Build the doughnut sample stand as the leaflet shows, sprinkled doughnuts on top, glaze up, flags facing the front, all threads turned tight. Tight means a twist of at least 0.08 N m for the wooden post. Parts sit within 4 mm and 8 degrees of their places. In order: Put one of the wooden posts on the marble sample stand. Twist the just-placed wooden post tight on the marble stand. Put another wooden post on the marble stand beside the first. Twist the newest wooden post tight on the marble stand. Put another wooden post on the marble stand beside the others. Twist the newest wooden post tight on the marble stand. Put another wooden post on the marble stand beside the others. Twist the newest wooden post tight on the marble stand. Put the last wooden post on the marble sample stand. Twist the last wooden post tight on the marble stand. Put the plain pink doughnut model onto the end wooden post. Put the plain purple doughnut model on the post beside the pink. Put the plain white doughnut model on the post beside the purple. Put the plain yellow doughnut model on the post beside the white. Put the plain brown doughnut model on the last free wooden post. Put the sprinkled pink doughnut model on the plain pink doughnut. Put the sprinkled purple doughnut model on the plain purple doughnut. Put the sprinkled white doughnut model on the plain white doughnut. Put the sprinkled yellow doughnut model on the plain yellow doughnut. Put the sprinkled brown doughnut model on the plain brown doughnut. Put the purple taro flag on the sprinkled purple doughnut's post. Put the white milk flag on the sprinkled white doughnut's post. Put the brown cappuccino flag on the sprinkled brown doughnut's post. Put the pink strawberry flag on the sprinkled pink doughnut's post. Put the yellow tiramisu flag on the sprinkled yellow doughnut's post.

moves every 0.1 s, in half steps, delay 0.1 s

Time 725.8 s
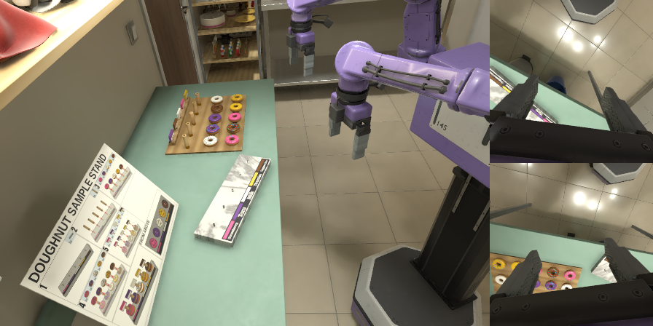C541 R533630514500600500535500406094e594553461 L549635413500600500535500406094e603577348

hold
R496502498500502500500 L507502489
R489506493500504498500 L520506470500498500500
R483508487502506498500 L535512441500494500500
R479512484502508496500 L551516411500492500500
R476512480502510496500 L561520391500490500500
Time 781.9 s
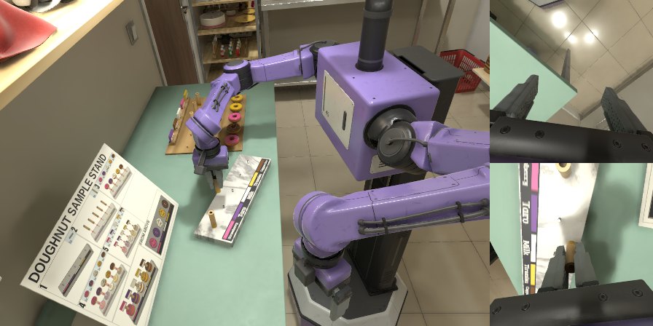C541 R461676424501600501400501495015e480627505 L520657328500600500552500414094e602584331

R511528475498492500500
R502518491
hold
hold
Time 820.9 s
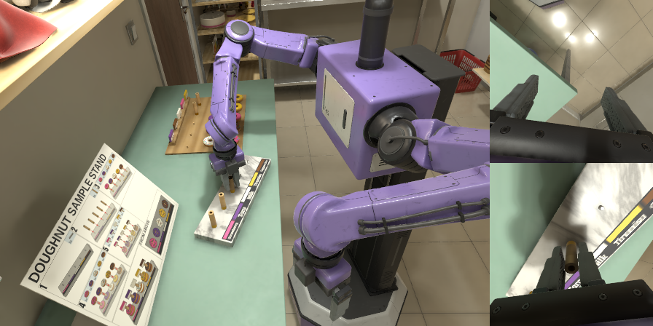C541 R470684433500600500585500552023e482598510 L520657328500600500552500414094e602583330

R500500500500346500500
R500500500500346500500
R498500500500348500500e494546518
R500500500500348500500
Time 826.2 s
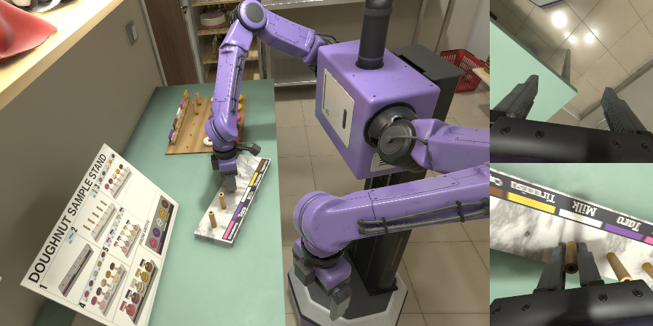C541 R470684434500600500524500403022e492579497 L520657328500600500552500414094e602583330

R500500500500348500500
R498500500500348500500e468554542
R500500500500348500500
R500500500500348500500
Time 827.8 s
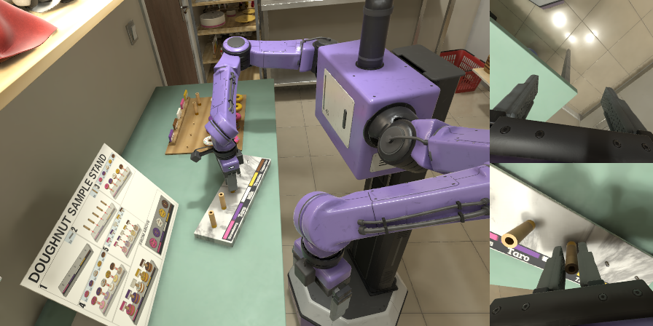C541 R470684433500600500458500591022e480611515 L520657328500600500552500414094e602583330

hold
R500500500500494500487
hold
hold
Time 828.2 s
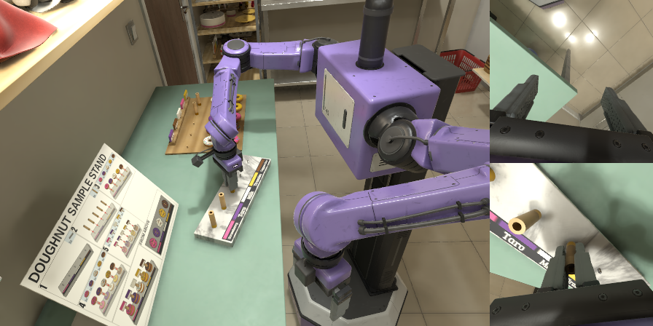C541 R470684434500600500443500582015e480613515 L520657328500600500552500414094e602583330

hold
R502500500500508500494
R502500500500546500500
R502500500500592500500e503472493
R502500500500630500500
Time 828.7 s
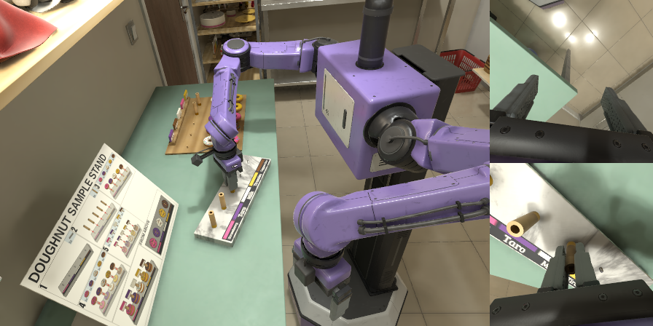C541 R470684434500600500453500588015e480613515 L520657328500600500552500414094e601583330

R502500500500646500500e505462493
R502500500500652500500
R502500500500652500500
R502500500500652500500e509454484
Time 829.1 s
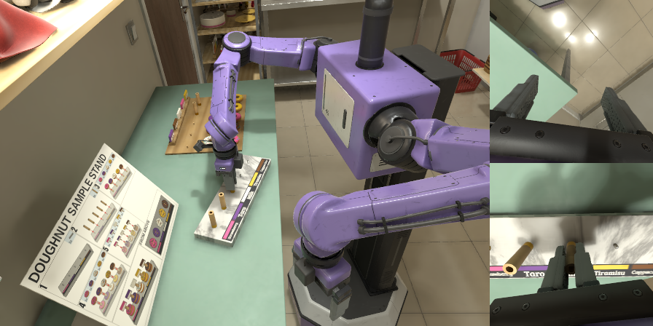C541 R470684434500600500528500596015e481607514 L520657328500600500552500414094e601583330

R502500500500652500500
R502500500500654500500
R502500500500654500500e515450474
R502500498500654500500
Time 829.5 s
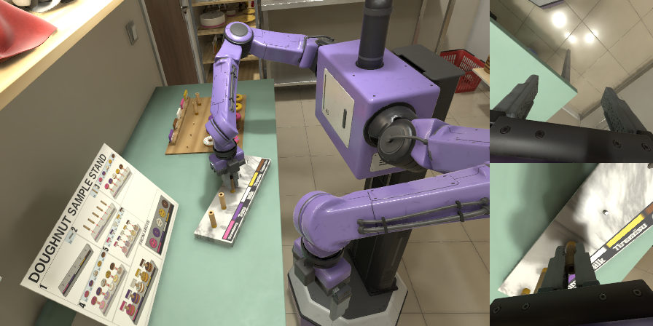C541 R470684434500600500590500544015e482599511 L520657328500600500552500414094e601583330

R500500498502654500500e518452471
R500500498500654500500
R500500498500654500500
R500500498500652500500e529448463
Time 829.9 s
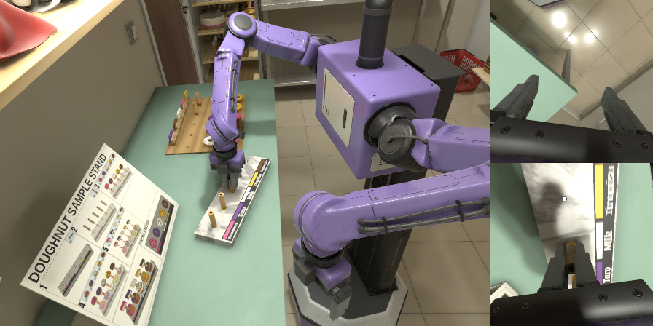C541 R470684434500600500592500462015e485591507 L520657328500600500552500414094e601583330

R500500498500652500500
R500500500500652500500e532456458
R500500500500654500500
R500500500500654500500
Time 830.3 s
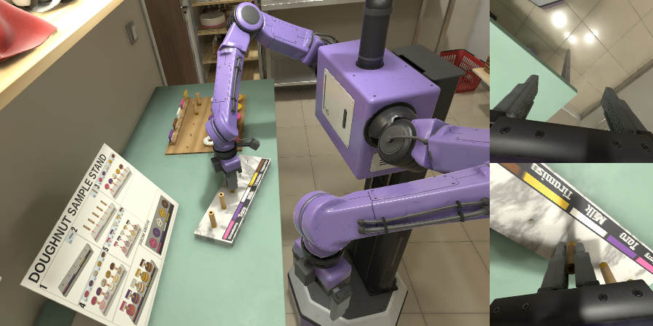C541 R470684434500600500534500406015e490582500 L520657328500600500552500414094e601583330

R500500500500654500500e543458447
R500500500500654500500
R498500500500646500500
R498500500500606502500e532478460
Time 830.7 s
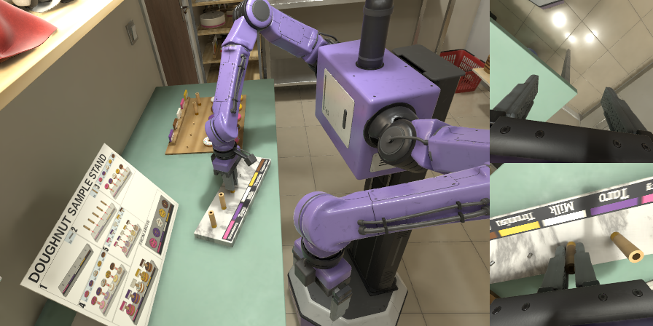C541 R470684434501600500452500412015e496575492 L520657328500600500552500414094e601583330

R498500500502560502500
hold
hold
hold
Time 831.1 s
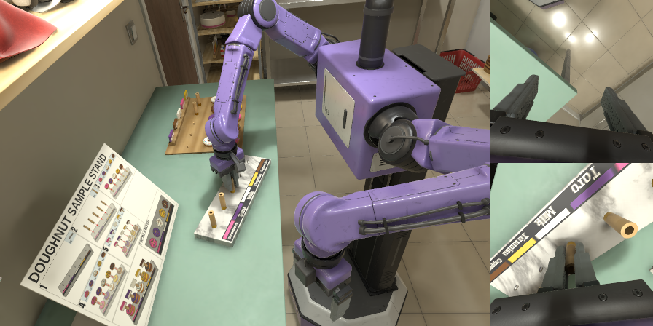C541 R470685434500600500424500435015e500573488 L520657328500600500552500414094e601583330

R498500500500500500500
R498500500500500500510
R498500500500500500508
hold
hold
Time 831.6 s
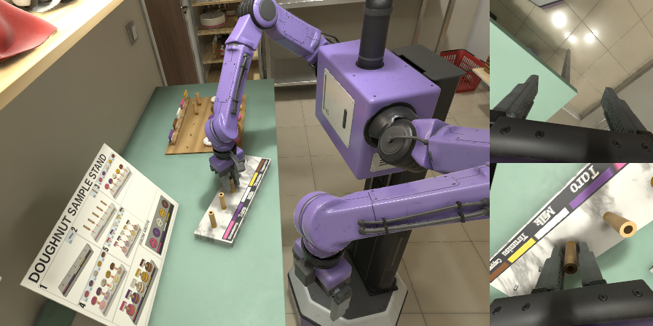C541 R470684434500600500424500435024e500573488 L520657328500600500552500414094e601583330

R502500500500474500500
R502500500500430500500
R502500500500388500500e466526540
R500502502500362500500
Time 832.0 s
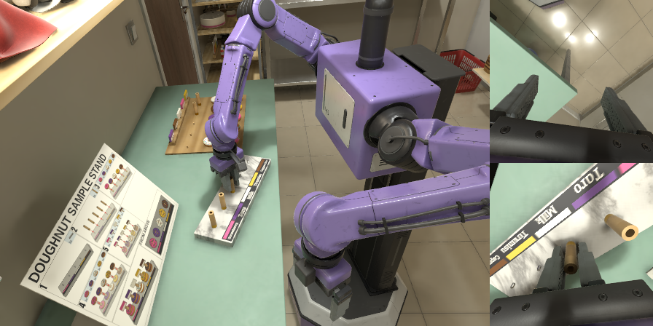C541 R470684433500600500432500427023e499573488 L520657328500600500552500414094e601583330

R498500502500350500500
R498500502500348500500e457544553
R500500500500346500500
R500500500500348500500e460552548
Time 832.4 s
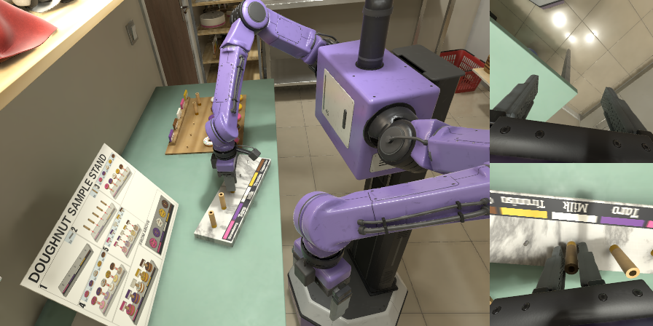C541 R470685434500600500503500400023e493579496 L520657328500600500552500414094e602583330

R500500500500348500500
R500500500500348500500e467556542
R500500500500348500500
R500500500500348500500
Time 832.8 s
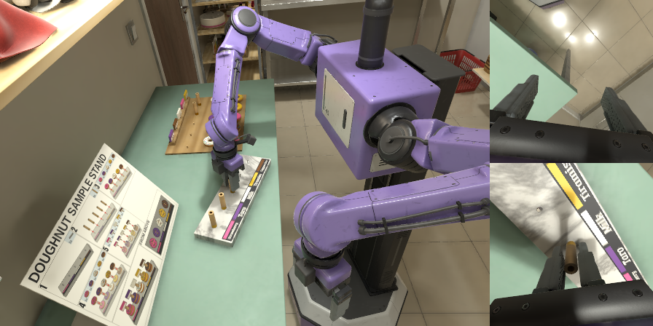C541 R470685434500600500576500435023e487587504 L520657328500600500552500414094e602583330

R498500500500348500500e478554532
R500500500500346500500
R498500500500346500500e481556527
R500500500500346500500
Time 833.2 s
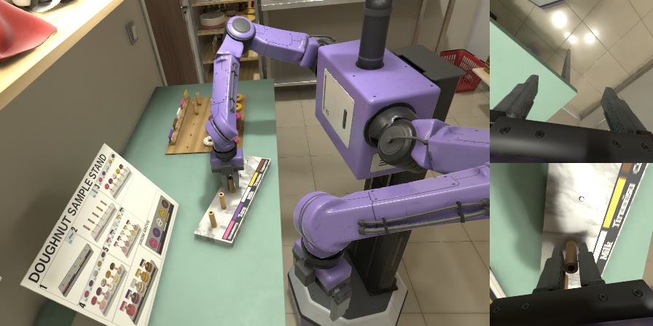C541 R470685433500600500599500513023e483595509 L520657328500600500552500414094e602583330

R500500500500348500500e486552522
R500500500500348500500
R500500500500348500500e490554521
R500500500500348500500
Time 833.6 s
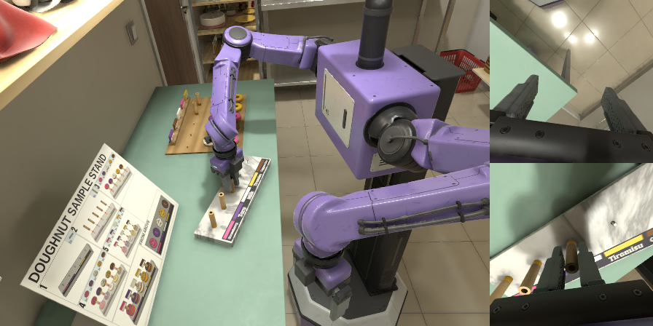C541 R470684433500600500557500582023e481603512 L520657328500600500552500414094e601583330

R500502502498346500500
R500500502498346500500e495548515
R500500500498372500500
R500500500500416500500
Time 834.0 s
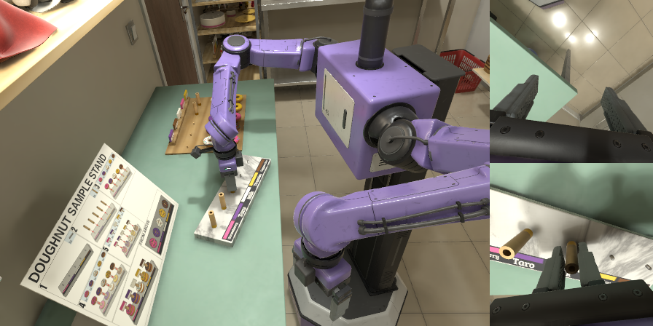C541 R470685434500600500476500597023e480610515 L520657328500600500552500414094e602583330

hold
hold
R500500500500498500487
hold
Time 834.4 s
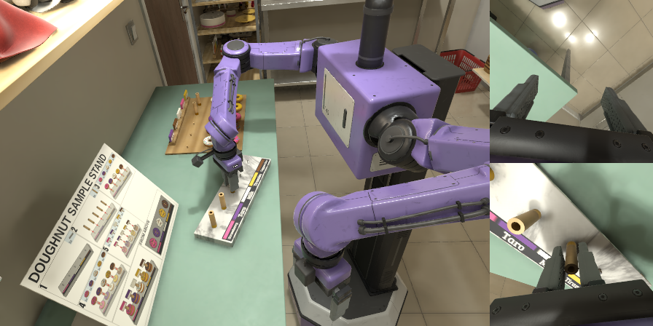C541 R470685434500600500443500582023e480614515 L520657328500600500552500414094e601583330

hold
hold
R500500500500526500494
R500500500500570500504e502480498
R500500500500612500500
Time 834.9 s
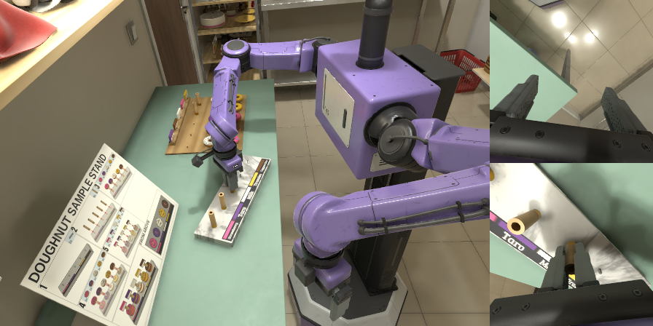C541 R470685434500600500445500583015e480614515 L520657328500600500552500414094e601583330

R500500500500638500500e504460491
R500500500500648500500
R500500500500652500500e507454486
R500500500500654500500e509452484
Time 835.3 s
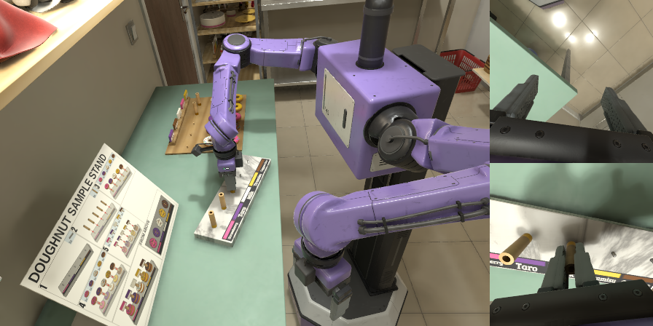C541 R470685434500600500507500600015e480608514 L520657328500600500552500414094e601583330

R500500500500654500500e510454479
R500500500500654500500e511452477
R500500500502654500500e513452477
R500500500502654500500
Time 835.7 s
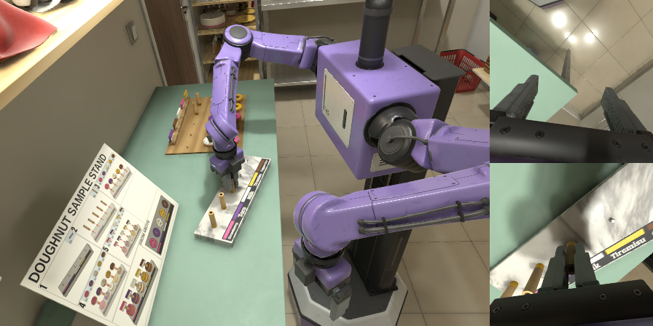C541 R470685434500600500579500561015e482600512 L520657328500600500552500414094e601583330

R500500500500654500500e517452474
R500500500500652500500
R500500500500652500500
R500500500500652500500e527448463
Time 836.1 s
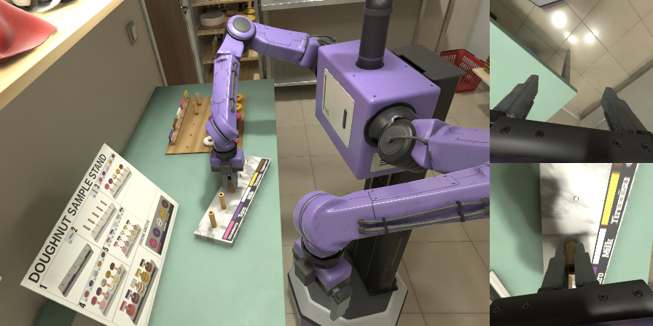C541 R470685434500600500598500482015e484592508 L520657328500600500552500414094e601583330

R500500500500654500500
R500500500502654500500e530452458
R500500500500654500500
R500500500500654500500e535456453
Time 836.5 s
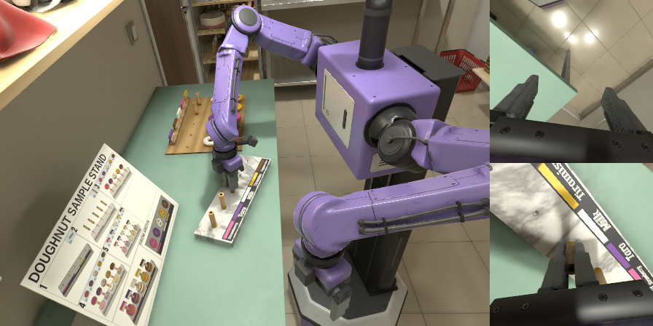C541 R470685434500600500553500415015e489584502 L520657328500600500552500414094e601583330

R500500500500652500500
R500500500500652500500
R498500500500654500500e545462447
R498500500500630500500
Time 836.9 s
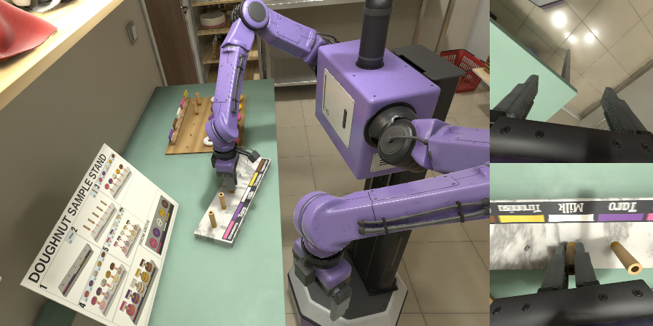C541 R470685434500600500472500404015e495577494 L520657328500600500552500414094e601583330

R498500500500584500500
R498500500500540500500
hold
hold
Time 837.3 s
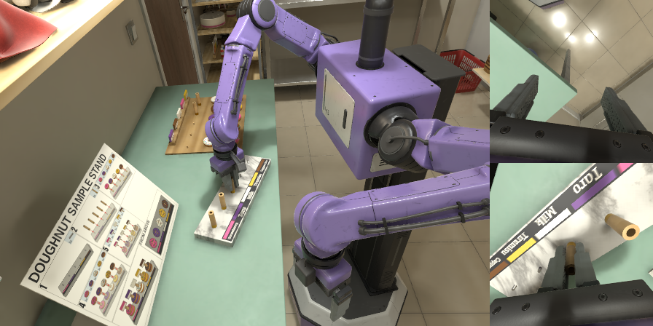C541 R470685433500600500425500434015e499573488 L520657328500600500552500414094e601583330

hold
R498500500500500502515
hold
hold
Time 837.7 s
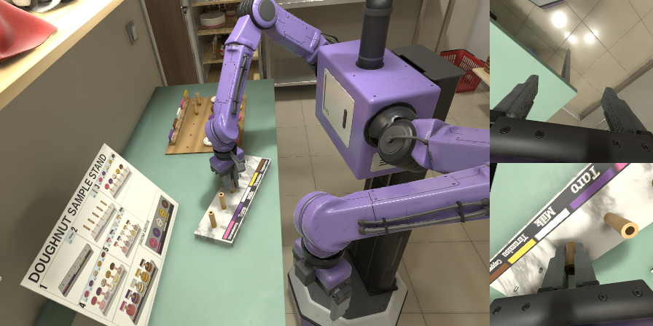C541 R470685433500600500424500435020e499573488 L520657328500600500552500414094e601583330

hold
hold
hold
R500474502
R500448502500498498506
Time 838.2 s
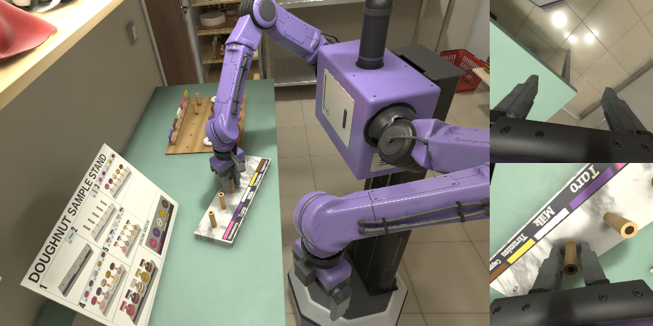C541 R470685434500600500424500435030e500573488 L520657328500600500552500414094e601583330

R495414513500492498500e516464546
R491402531500480498500e515462566
R476420565500448500500e497476597
R463454601502414500500e481498623
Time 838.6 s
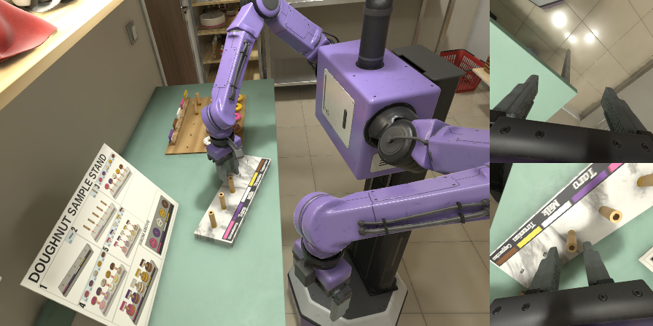C541 R469672436500600500428500431036e502568493 L520657328500600500552500414094e601583330

R451484628502388500500e467522643
R446500641502378500500e467538653
R445506646500376500500e476550655
R447508645500376500500e487560653
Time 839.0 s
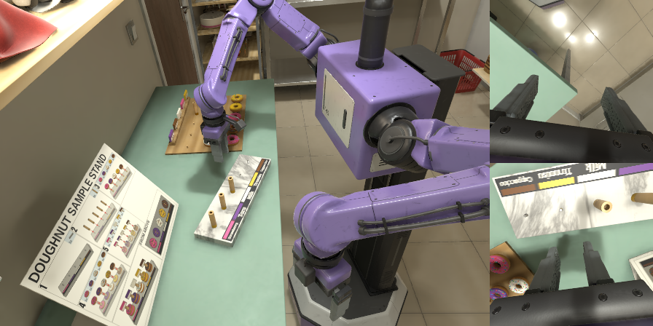C541 R462669455500600500477500403036e499569514 L520657328500600500552500414094e602583330

R447508645502376500500e498566646
R447508645502376500500e508572638
R445508648502376500500e518574627
R445510648502376500500e526576617
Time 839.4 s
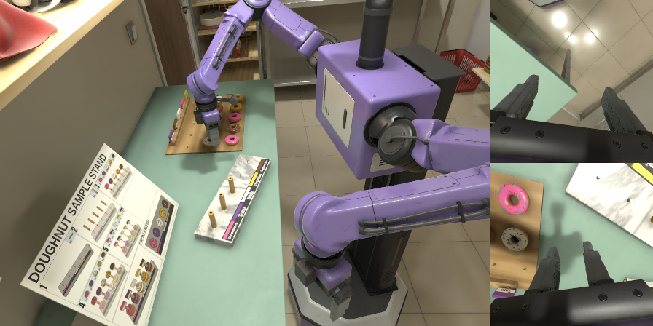C541 R454669477500600499543499410036e498579538 L520657328500600500552500414094e602583330

R445510648502376502500e532576604
R445508648502376502500e535574591
R445508648502376502500e536570578
R445508648502376500500e533568564
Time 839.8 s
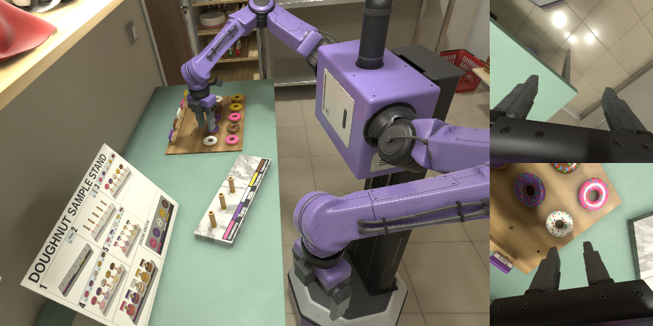C541 R446670500500600499590500456036e503591555 L520657328500600500552500414094e602583330

R445508648502376500500
R445508648502376500500
R445508648502376500500
R445506648500376502500
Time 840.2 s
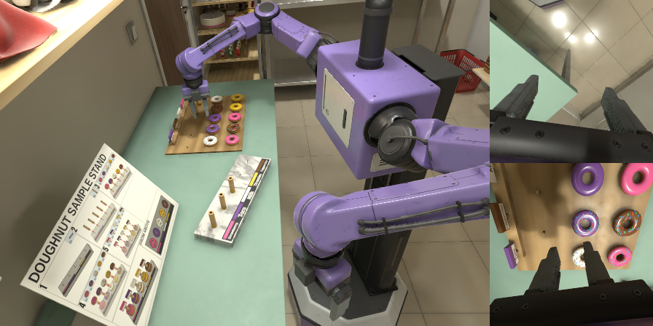C541 R437671523500600499598500522036e508601564 L520657328500600500552500414094e602583330

R447508647500376502500
R447508645500378502500
R451510636502382502500
R457512618502392502500
